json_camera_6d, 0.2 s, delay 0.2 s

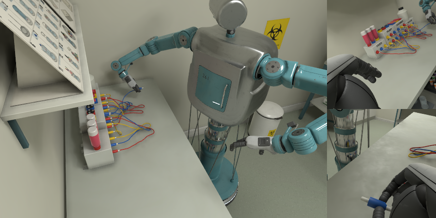R -164 -128 1601, 47 50 73, 37 63 -68, 2, tips 17 34 106, 18 57 108, 7 45 63. L 336 163 943, -9 48 87, 98 21 -1, 96, tips 15 12 123, 21 -106 124, 4 -106 125. Base. Camera 978, 0 -77 -64
{"right": {"position": [-0.164, -0.128, 1.601], "rotation": [0.802, -0.587, -0.107, 0.374, 0.633, -0.678], "gripper": 0.002, "thumb": [0.017, 0.034, 0.106], "index": [0.018, 0.057, 0.108], "middle": [0.007, 0.045, 0.063]}, "left": {"position": [0.336, 0.163, 0.943], "rotation": [0.188, -0.853, 0.486, 0.978, 0.207, -0.014], "gripper": 0.096, "thumb": [0.015, 0.012, 0.123], "index": [0.021, -0.106, 0.124], "middle": [0.004, -0.106, 0.125]}, "base": [0.000, 0.000, 0.000]}

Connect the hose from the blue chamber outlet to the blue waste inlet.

{"right": {"position": [-0.188, -0.114, 1.551], "rotation": [0.807, -0.200, -0.555, -0.288, 0.688, -0.667], "gripper": 0.000, "thumb": [0.020, 0.053, 0.095], "index": [0.022, 0.040, 0.097], "middle": [0.007, 0.045, 0.063]}, "left": {"position": [0.336, 0.163, 0.943], "rotation": [0.188, -0.853, 0.487, 0.978, 0.207, -0.014], "gripper": 0.096, "thumb": [0.015, 0.012, 0.123], "index": [0.021, -0.106, 0.124], "middle": [0.004, -0.106, 0.125]}, "base": [0.000, 0.000, 0.000]}
